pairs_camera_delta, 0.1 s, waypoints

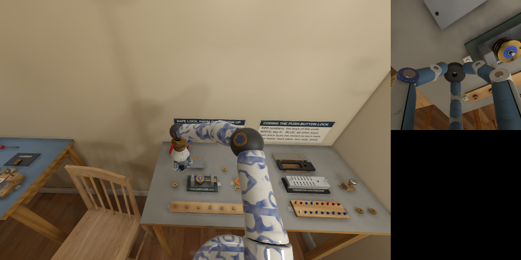R -75 201 858, 1 77 63, 47 56 -69, 27, tips 0 -23 146, 19 10 146, -18 10 146. Base. Camera 804, 0 -77 -64

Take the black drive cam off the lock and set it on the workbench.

position x=-25 y=+4 z=+15 rotation rx=+1.1 ry=-0.2 rz=+0.1 grip=-15 thumb thumb_x=+0 thumb_y=+14 thumb_z=-6 index index_x=-15 index_y=-9 index_z=-8 middle middle_x=+15 middle_y=-10 middle_z=-8 | base forward=+0 left=+0 turn_left=+0.0
